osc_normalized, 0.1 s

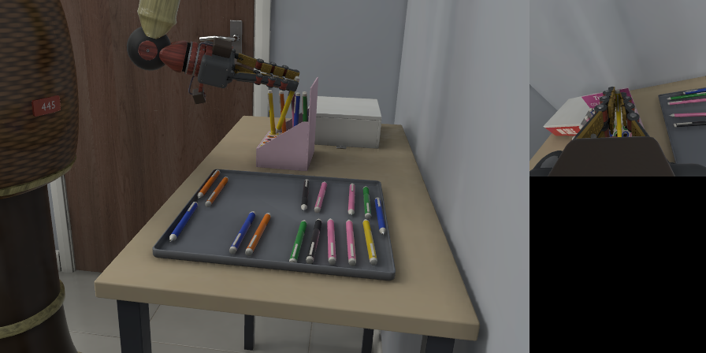R 541 304 182, 83 51 -23, 42 -84 -33, 9. Base. Camera 893 -656 347, -36 87 -34, 92 39 2

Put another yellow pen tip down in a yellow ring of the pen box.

[-0.015, 0.051, 0.005, -0.029, -0.150, 0.039, 1.00, 0.000, 0.000, 0.000]
